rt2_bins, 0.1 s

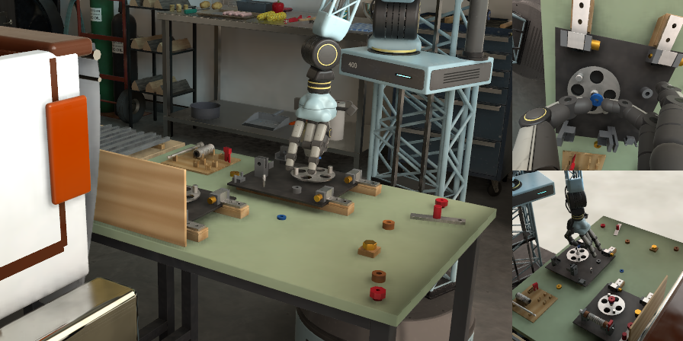R 516 162 89, 0 0 -100, 89 45 0, 14, tips 0 -21 158, 30 105 171, 0 16 160, -30 105 171. Base. Camera 1804 1549 674, -59 -75 -32, -79 61 2

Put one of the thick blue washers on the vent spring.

0 128 126 128 127 128 129 255 128 128 128 128 128 128 128 128 128 128 128 128 128 128 128
